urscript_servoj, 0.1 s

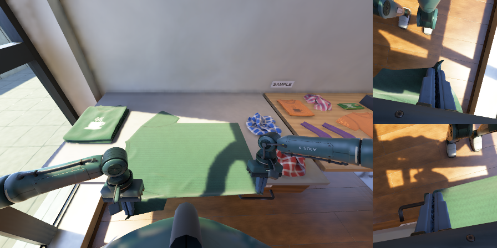R joints 75 51 -110 90 -85 76 -142, 371 -295 848, -38 0 -93, 0 100 0, 2. L joints 47 52 -76 121 72 -91 67, 281 190 889, -26 -1 -96, -1 100 -1, 3. Torso joints 484. Base. Head 0 41. Camera 113 0 1420, 75 0 -66, 0 -100 0
servoj([1.3114, 0.8869, -1.9187, 1.5678, -1.4853, 1.3213, -2.4864]) # right
rq_move(250) # right
servoj([0.8220, 0.9046, -1.3256, 2.1146, 1.2536, -1.5920, 1.1768]) # left
rq_move(247) # left
set_torso([0.484])
set_base([0.000, 0.000, 0.0000])
set_head([-0.0008, 0.7218])

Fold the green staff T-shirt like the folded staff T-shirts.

servoj([1.3164, 0.8593, -1.9101, 1.5176, -1.4457, 1.3657, -2.5159]) # right
rq_move(255) # right
servoj([0.8666, 0.8821, -1.2987, 2.0670, 1.3234, -1.6436, 1.1499]) # left
rq_move(255) # left
set_head([-0.0008, 0.7229])
